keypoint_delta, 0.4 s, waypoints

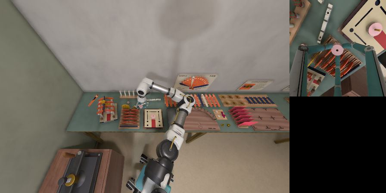R -38 841 498, -7 100 7, 19 8 -98, 29, tips 0 -21 199, 18 10 199, -18 11 199. Base. Head -59 53. Camera 964, 0 80 60, 100 0 0

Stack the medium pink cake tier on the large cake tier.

R613519439502502482501499511t500512497i484491495m515491495 B500500500 E501500
